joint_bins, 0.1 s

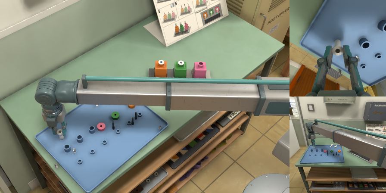R joints -45 89 268 267 0 -89 -89, 753 704 63, 0 0 -100, -72 -70 0, 23. Torso joints 612. Base. Camera -8 992 1184, 46 -44 -77, -68 -73 1

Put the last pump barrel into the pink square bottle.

128 129 128 128 128 127 128 53 128 128 128 128
